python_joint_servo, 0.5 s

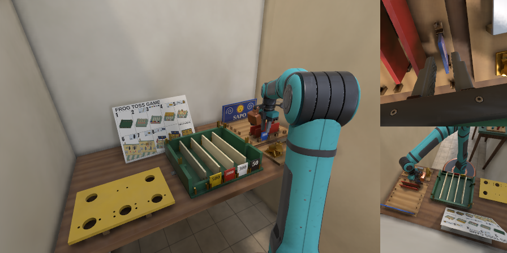R joints 39 7 100 0 73 -128, 569 -414 880, 0 0 -100, -100 2 0, 24. Base. Camera -72 333 1354, 83 -36 -43, -43 -90 -6
arm.servo_j([0.684, 0.118, 1.752, 0.001, 1.266, -2.236])
arm.gripper.move(0.024)
base.move(0.000, 0.000, 0.000)

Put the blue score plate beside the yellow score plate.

arm.servo_j([0.684, 0.124, 1.782, 0.001, 1.226, -2.235])
